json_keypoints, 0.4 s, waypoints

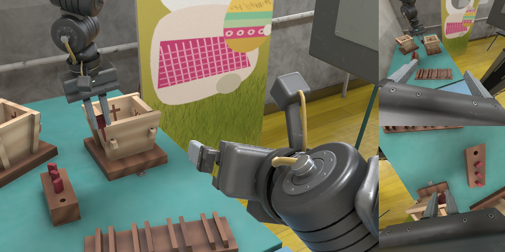R 550 -331 185, -13 -2 -99, 99 -3 -13, 18. L 480 129 339, -19 -91 -38, -92 30 -25, 110. Base. Camera 718 486 617, -37 -79 -48, -90 43 0
{"right": {"points": [566.1, -329.0, 303.5, 531.6, -330.5, 187.0, 569.2, -331.6, 182.0]}, "left": {"points": [503.5, 237.4, 384.6, 420.5, 148.3, 323.1, 540.0, 109.1, 355.8]}, "base": [0.0, 0.0, 0.000]}

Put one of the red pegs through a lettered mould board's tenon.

{"right": {"points": [545.3, -354.6, 286.0, 516.6, -363.0, 169.3, 536.3, -361.3, 166.1]}, "left": {"points": [503.5, 237.6, 385.1, 420.5, 148.4, 323.5, 540.1, 109.3, 356.3]}, "base": [0.1, 0.0, 0.000]}
